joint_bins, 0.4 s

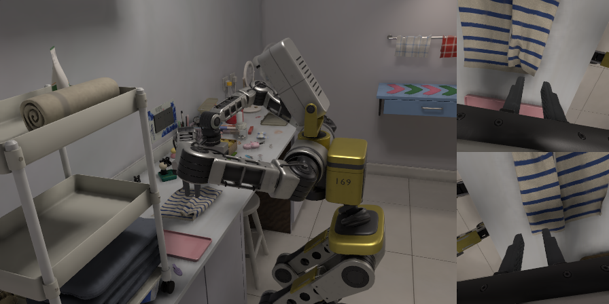R joints 115 17 -106 95 114 -81 -15, 413 -21 862, 0 0 -100, 100 -3 0, 30. L joints 116 39 -107 105 109 -84 -30, 423 148 860, 0 -1 -100, -100 3 0, 28. Torso joints 235. Base. Camera -159 1219 1492, 35 -86 -37, -93 -36 -6

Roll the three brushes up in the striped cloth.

121 131 123 122 121 131 117 77 123 124 120 118 122 135 122 65 128 128 128 128
